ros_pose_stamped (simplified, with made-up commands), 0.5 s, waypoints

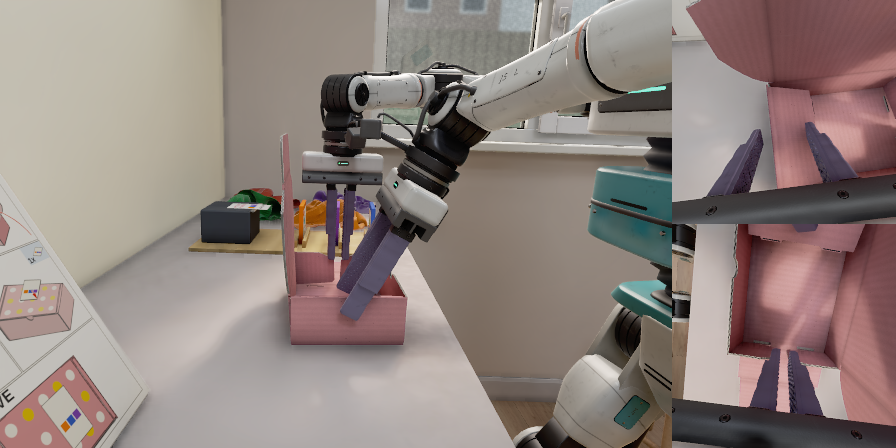R 554 -100 65, 1 0 -100, 100 4 1, 12. L 544 96 63, 46 -6 -89, 4 -100 8, 60. Camera 584 652 277, -3 -98 -21, -100 3 3
right_pose: {position: {x: 0.5542, y: -0.1004, z: 0.0647}, orientation: {x: 0.693, y: 0.721, z: 0.002, w: 0.003}}
right_gripper: {position: 0.0121}
left_pose: {position: {x: 0.5442, y: 0.0961, z: 0.0627}, orientation: {x: 0.971, y: 0.028, z: 0.236, w: 0.036}}
left_gripper: {position: 0.0600}

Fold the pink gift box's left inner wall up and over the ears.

right_pose: {position: {x: 0.5540, y: -0.1031, z: 0.0482}, orientation: {x: 0.693, y: 0.721, z: -0.003, w: 0.000}}
right_gripper: {position: 0.0145}
left_pose: {position: {x: 0.5465, y: 0.1030, z: 0.0262}, orientation: {x: 0.936, y: 0.007, z: 0.350, w: -0.035}}
left_gripper: {position: 0.0550}
